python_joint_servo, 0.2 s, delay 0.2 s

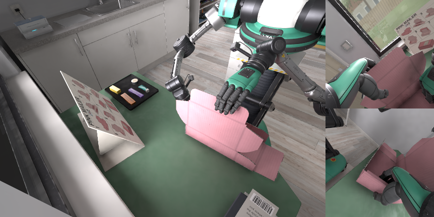R joints 51 35 -51 84 87 -73 -63, 493 -86 18, -1 3 -100, -7 100 3, 26, tips 16 26 124, 21 67 125, 4 68 125, -12 66 122, -28 65 109. L joints 47 22 -42 123 6 -91 44, 532 41 235, 37 -4 -93, -92 10 -37, 60, tips 15 -9 125, 21 -84 125, 4 -84 125, -13 -85 121, -28 -87 110. Torso joints 230. Base. Camera 940 192 643, -46 -53 -71, -69 72 -9
right.servo_j([0.893, 0.602, -0.896, 1.470, 1.511, -1.278, -1.098])
right.gripper.move(0.026)
right.move_thumb(0.016, 0.026, 0.124)
right.move_index(0.021, 0.067, 0.125)
right.move_middle(0.004, 0.068, 0.125)
right.move_ring(-0.012, 0.066, 0.122)
right.move_little(-0.028, 0.065, 0.109)
left.servo_j([0.829, 0.385, -0.736, 2.154, 0.102, -1.583, 0.766])
left.gripper.move(0.060)
left.move_thumb(0.015, -0.009, 0.125)
left.move_index(0.021, -0.084, 0.125)
left.move_middle(0.004, -0.084, 0.125)
left.move_ring(-0.013, -0.085, 0.121)
left.move_little(-0.028, -0.087, 0.110)
torso.move(0.230)
base.move(0.000, 0.000, 0.000)

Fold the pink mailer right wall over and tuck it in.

right.servo_j([0.896, 0.605, -0.889, 1.451, 1.535, -1.303, -1.141])
right.gripper.move(0.000)
right.move_thumb(0.018, 0.049, 0.117)
right.move_index(0.021, 0.052, 0.121)
right.move_middle(0.004, 0.061, 0.123)
right.move_ring(-0.012, 0.062, 0.121)
right.move_little(-0.028, 0.064, 0.109)
left.move_index(0.021, -0.084, 0.126)
left.move_middle(0.004, -0.083, 0.125)
left.move_little(-0.027, -0.086, 0.109)
